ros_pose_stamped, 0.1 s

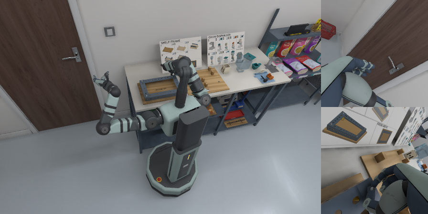R 518 -245 885, -1 1 -100, 17 -98 -1, 2, tips 14 29 90, 16 50 93, 5 37 59, -8 34 53. L 463 396 1181, 93 -38 -5, -34 -88 34, 81, tips 13 10 103, 18 -89 104, 3 -89 105, -11 -90 102. Base. Camera -610 530 2081, 55 -32 -77, -46 -89 4
right_pose: {position: {x: 0.5177, y: -0.2447, z: 0.8855}, orientation: {x: -0.996, y: -0.087, z: 0.004, w: 0.005}}
right_gripper: {position: 0.0022}
right_thumb: {thumb_x: 0.0143, thumb_y: 0.0287, thumb_z: 0.0899}
right_index: {index_x: 0.0165, index_y: 0.0497, index_z: 0.0928}
right_middle: {middle_x: 0.0053, middle_y: 0.0373, middle_z: 0.0590}
right_ring: {ring_x: -0.0083, ring_y: 0.0344, ring_z: 0.0531}
left_pose: {position: {x: 0.4628, y: 0.3962, z: 1.1814}, orientation: {x: 0.723, y: -0.016, z: 0.645, w: 0.247}}
left_gripper: {position: 0.0806}
left_thumb: {thumb_x: 0.0126, thumb_y: 0.0103, thumb_z: 0.1033}
left_index: {index_x: 0.0177, index_y: -0.0890, index_z: 0.1043}
left_middle: {middle_x: 0.0034, middle_y: -0.0895, middle_z: 0.1053}
left_ring: {ring_x: -0.0106, ring_y: -0.0901, ring_z: 0.1021}
base: {forward: 0.0000, left: 0.0000, turn_left: 0.000}

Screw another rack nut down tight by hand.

right_pose: {position: {x: 0.5179, y: -0.2442, z: 0.8850}, orientation: {x: -0.996, y: -0.087, z: 0.004, w: 0.005}}
right_gripper: {position: 0.0000}
right_thumb: {thumb_x: 0.0161, thumb_y: 0.0297, thumb_z: 0.0886}
right_index: {index_x: 0.0154, index_y: 0.0470, index_z: 0.0904}
right_middle: {middle_x: 0.0053, middle_y: 0.0373, middle_z: 0.0583}
right_ring: {ring_x: -0.0083, ring_y: 0.0344, ring_z: 0.0532}
left_pose: {position: {x: 0.4630, y: 0.3966, z: 1.1812}, orientation: {x: 0.723, y: -0.016, z: 0.645, w: 0.246}}
base: {forward: -0.0001, left: -0.0001, turn_left: 0.000}
